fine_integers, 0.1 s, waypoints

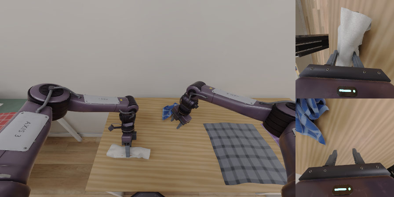R 524 -178 917, 0 17 -99, -87 -49 -8, 49. L 362 104 890, -57 0 -82, 82 1 -57, 46. Base. Head 0 45. Camera 139 -1 1533, 70 0 -71, 0 -100 0
52410,-17850,91695,-25895,14951,1337,4932,36222,10428,89046,-18689,-18845,5856,4554,0,0,0,-17,7858

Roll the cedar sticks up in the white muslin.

52435,-17908,91693,-25963,14737,1421,4932,35767,10933,89162,-18560,-18736,5992,4323,-36,11,1,-6,7856
